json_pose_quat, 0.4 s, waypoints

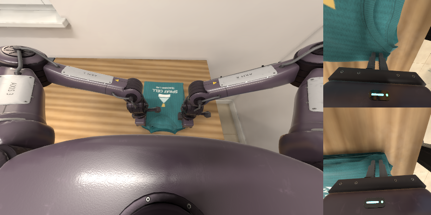R 324 -117 59, 1 1 -100, -100 -3 -1, 10. L 323 115 58, 1 -1 -100, -100 -3 -1, 9. Base. Camera 118 3 670, 44 2 -90, 4 -100 0
{"right": {"position": [0.324, -0.117, 0.059], "rotation": [0.009, -0.718, 0.696, -0.001], "gripper": 0.010}, "left": {"position": [0.323, 0.115, 0.058], "rotation": [0.003, -0.719, 0.695, -0.007], "gripper": 0.009}, "base": [0.000, 0.000, 0.000]}

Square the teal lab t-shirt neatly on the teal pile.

{"right": {"position": [0.322, -0.119, 0.060], "rotation": [0.003, -0.718, 0.697, -0.001]}, "left": {"position": [0.319, 0.115, 0.060], "rotation": [0.000, -0.718, 0.696, -0.002], "gripper": 0.010}}
